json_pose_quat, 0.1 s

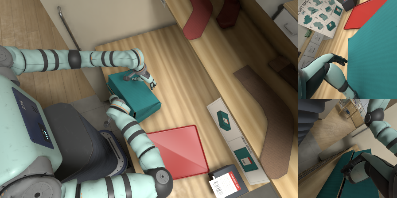R 340 26 95, 20 -1 -98, 4 100 0, 0, tips 10 38 100, 20 40 105, 2 44 107. L 503 61 95, -18 21 -96, -67 69 28, 81, tips 6 22 98, 19 -90 104, 3 -89 105. Base. Camera 282 -315 912, 23 33 -92, 85 -53 2
{"right": {"position": [0.340, 0.026, 0.095], "rotation": [0.101, 0.018, 0.995, -0.001], "gripper": 0.000, "thumb": [0.010, 0.038, 0.100], "index": [0.020, 0.040, 0.105], "middle": [0.002, 0.044, 0.107]}, "left": {"position": [0.503, 0.061, 0.095], "rotation": [0.045, 0.373, -0.917, -0.134], "gripper": 0.081, "thumb": [0.006, 0.022, 0.098], "index": [0.019, -0.090, 0.104], "middle": [0.003, -0.089, 0.105]}, "base": [0.000, 0.000, 0.000]}

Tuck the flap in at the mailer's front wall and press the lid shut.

{"right": {"position": [0.332, 0.027, 0.103], "rotation": [0.103, 0.019, 0.995, 0.001], "thumb": [0.011, 0.049, 0.096], "index": [0.019, 0.033, 0.101], "middle": [0.003, 0.038, 0.103]}, "left": {"position": [0.500, 0.064, 0.082], "rotation": [0.030, 0.375, -0.922, -0.089], "thumb": [0.016, 0.005, 0.105], "index": [0.018, -0.090, 0.103]}}
